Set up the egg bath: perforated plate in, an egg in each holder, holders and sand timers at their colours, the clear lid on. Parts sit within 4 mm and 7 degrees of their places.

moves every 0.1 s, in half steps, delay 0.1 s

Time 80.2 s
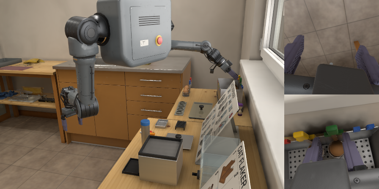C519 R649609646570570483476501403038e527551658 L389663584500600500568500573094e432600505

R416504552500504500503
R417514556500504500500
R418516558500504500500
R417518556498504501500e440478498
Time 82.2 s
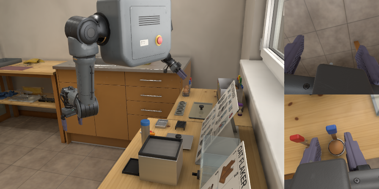C519 R577621695566571476465500406044e491536656 L389663584500600500568500573094e432600505

R512514496
R524526492
R531536488
R533540487
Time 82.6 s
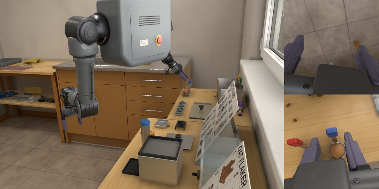C519 R582627693566571475464500407044e495539656 L389663584500600500568500573094e432600505

R526532488
R517520492
R508510497
hold
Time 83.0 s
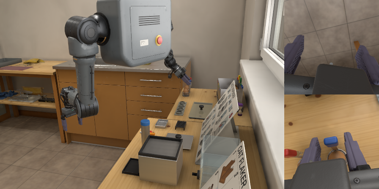C519 R586632691566571475464500407044e498543656 L389663584500600500568500573094e432600505

hold
R500500500500500500469
hold
hold
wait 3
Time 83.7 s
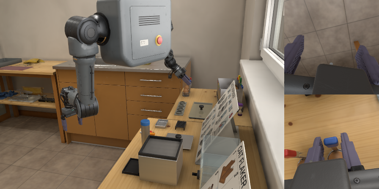C519 R586632691566571475464500407022e498543656 L389663584500600500568500573094e432600505

hold
hold
hold
hold
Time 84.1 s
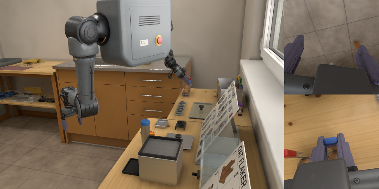C519 R586632691566571475464500407021e498543656 L389663584500600500568500573094e432600505

R500474500
R502444499
R508418494501498502500
R515402483500496500500
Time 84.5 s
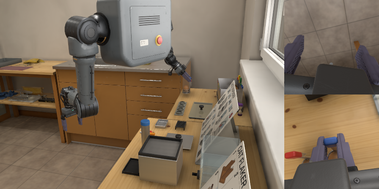C519 R587621691566571476465501406021e493538656 L389663584500600500568500573094e432600505

R527404469
R540414457499496498500
R553428441e489482499
R560444431500496500500
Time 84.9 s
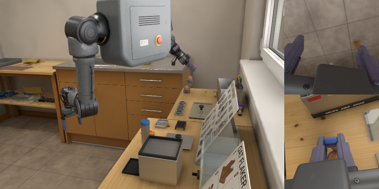C519 R595602681567571478468501405021e488532655 L389663584500600500568500573094e432600505

R568462425
R568480422500498500500
R570488418499498498500
R570492418499498498500
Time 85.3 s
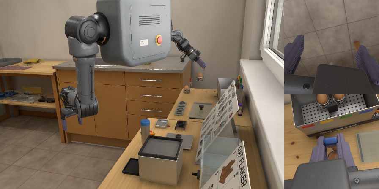C519 R610596664567571479470501405021e492536656 L389663584500600500568500573094e432600505

R572494419500496500500e548520513
R572492419e555514516
R570492418500498500500e562514515
R570494418500498500500e570516512
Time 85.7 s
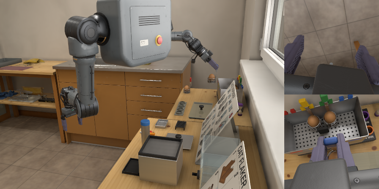C519 R626594645568571481472501404021e505540660 L389663584500600500568500573094e433600505

R570498421500498500500e576516510
R571510428500496500500e581516506
R565540450
R558568470500498500500
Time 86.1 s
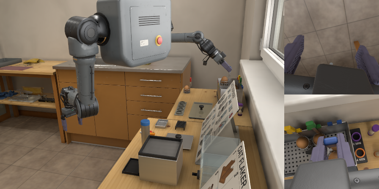C519 R642598630568571483475501403021e522544661 L389663584500600500568500573094e433600505

R557562482500498500500
R559538488
R555518490500498500500
R544506491
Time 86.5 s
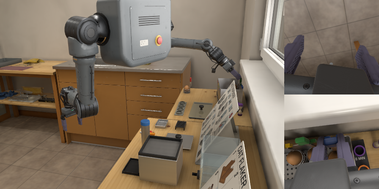C519 R655608626568571483476501403021e535548658 L389663584500600500568500573094e433600505

R522502496500498500500
R504500499
hold
hold
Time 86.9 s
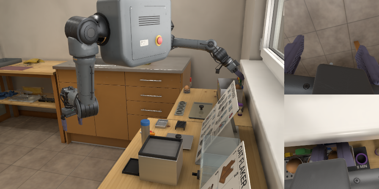C519 R658608626569571484477501403021e538548658 L389663584500600500568500573094e432600505

R498508501
R497516500
R497520500
R500522500
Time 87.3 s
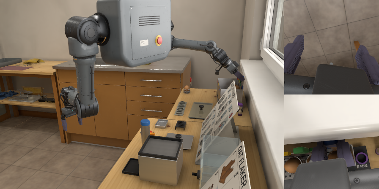C519 R657611626569571484477501403021e538549658 L389663584500600500568500573094e432600505

R500522500
R498520501500500497500
R496520501
R496518501500500497500
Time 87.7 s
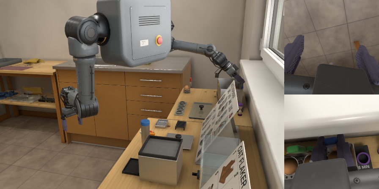C519 R657616626570570484477501403021e537551657 L389663584500600500568500573094e432600505

R497512500
hold
hold
R498504501498500501517
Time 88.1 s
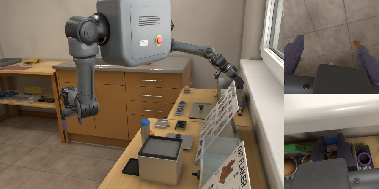C519 R657617626570569484477501403021e537552657 L389663584500600500568500573094e432600505

hold
hold
hold
R500500500
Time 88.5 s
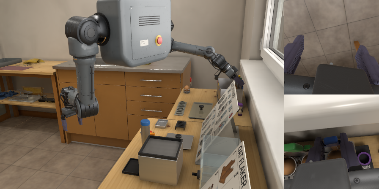C519 R657617626570569484477500403038e537552656 L389663584500600500568500573094e432600505

R500498500
hold
hold
R485482504
R467464510
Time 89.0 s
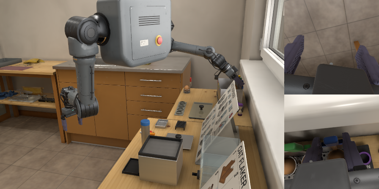C519 R656617626570569484477500403038e535552657 L389663584500600500568500573094e432600505

R446460529500502500500e444474516
R433466547
R430486567500502500500
R434506579500502500503
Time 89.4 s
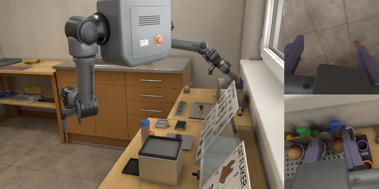C519 R644609634570569483476501403038e520547660 L389663584500600500568500573094e432600505

R435514583500502500500
R436514585500502500500
R435514586501502502500e452476500
R435514586501502502500e460472501
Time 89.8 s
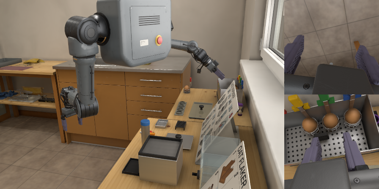C519 R629612653569570482474501403041e507543659 L389663584500600500568500573094e432600505

R436514585500502500500
R436514585500502500500
R436514585498502501500
R435514583
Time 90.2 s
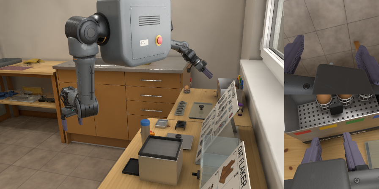C519 R614615672569570481473501404041e500538659 L389663584500600500568500573094e432600505

R435514583501502502500
R435516583501502502503e503480508
R436516585500502500500e509480508
R436514585500502500500
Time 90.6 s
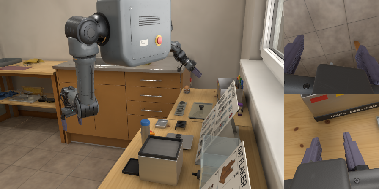C519 R600618691568570480471500404041e500534660 L389663584500600500568500573094e432600505

R435514586501502502500
R437512582
R450510566
R462510549
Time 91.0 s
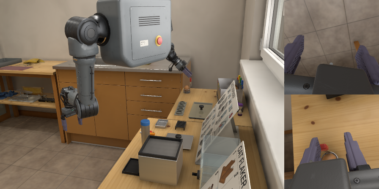C519 R586621709568571479470501405044e507533662 L389663584500600500568500573094e432600505

R480506526
hold
hold
hold
